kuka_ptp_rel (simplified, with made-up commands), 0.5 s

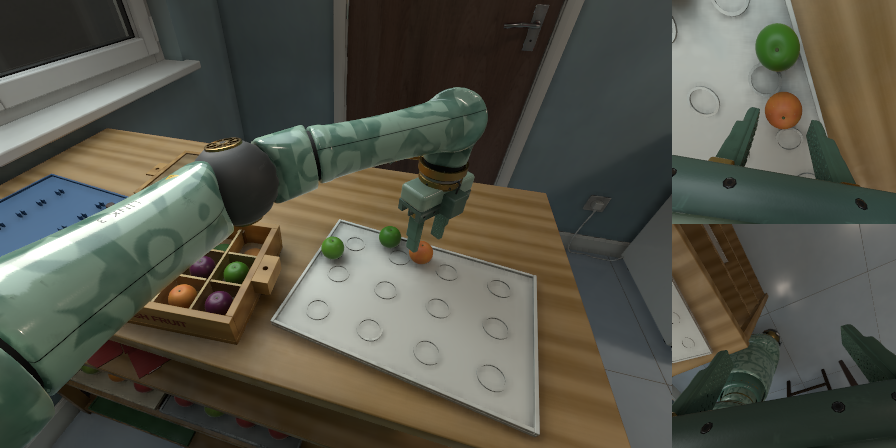R joints 136 52 -99 76 -131 143 148, 542 -385 303, 0 0 -100, 0 -100 0, 110. L joints 96 10 -78 57 117 -116 -35, 636 78 65, 0 0 -100, 86 -51 0, 49. Torso joints 215. Base. Head 26 41. Camera 198 37 456, 68 33 -66, 44 -90 0

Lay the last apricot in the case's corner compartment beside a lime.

R: PTP_REL {A1 -0.02, A2 -0.01, A3 -0.01, A4 -0.05, A5 0.01, A6 -0.02, A7 -0.02}
L: PTP_REL {A1 -2.56, A2 -0.47, A3 -0.01, A4 -1.17, A5 -3.32, A6 2.69, A7 -2.15}
L: GRIP(40.2)
